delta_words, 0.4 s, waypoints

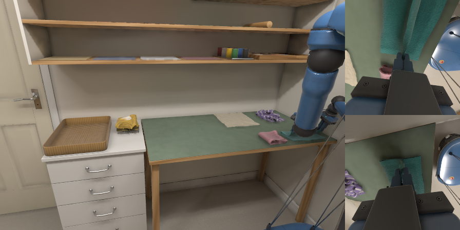R 1039 560 1231, -6 96 26, 20 27 -94, 8. L 829 559 1187, -5 96 26, 20 26 -94, 6. Base. Camera 620, 1 36 93, 100 -2 0

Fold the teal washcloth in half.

R right 3 down 25 near 16 tipaway 6 tipleft 1 close 7 L right 2 down 26 near 16 tipaway 6 tipleft 1 open 1 B500500500
